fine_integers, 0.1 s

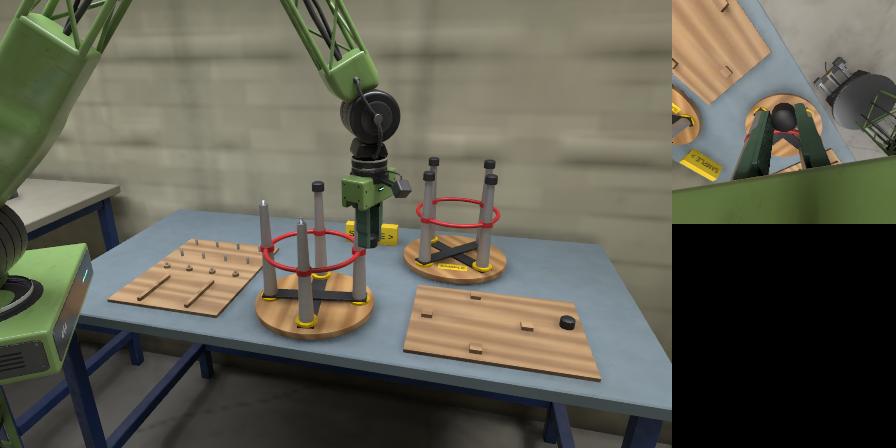R 724 -83 220, 1 0 -100, -82 -58 -1, 28. Base. Camera 422 -827 584, 28 88 -37, 95 -31 -2
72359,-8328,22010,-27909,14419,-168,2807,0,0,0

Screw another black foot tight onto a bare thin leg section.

68264,-5115,24510,-29094,11798,-31,0,18,-4,-1
